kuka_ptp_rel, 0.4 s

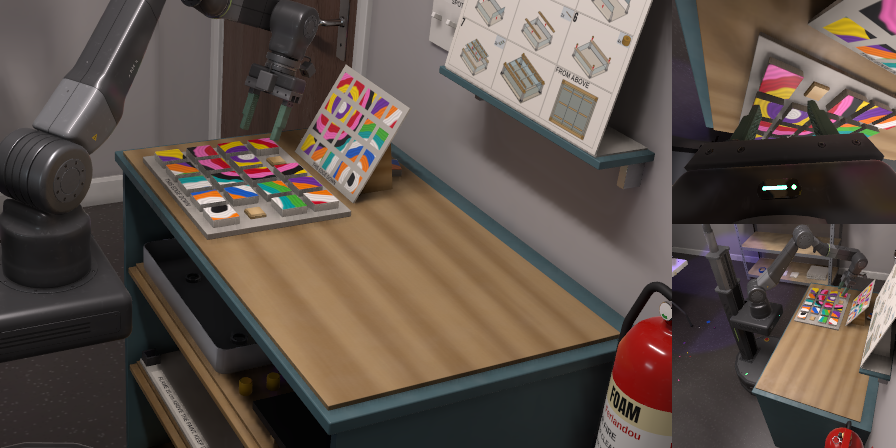R joints -32 53 57 3 94 2, 552 244 74, -37 -16 -91, 48 -88 -4, 66. Torso joints 405. Base. Camera -300 -1622 905, 44 78 -45, 89 -45 7

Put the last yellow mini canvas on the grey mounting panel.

PTP_REL {A1 -3.34, A2 9.97, A3 -19.35, A4 -5.71, A5 4.36, A6 -16.25}
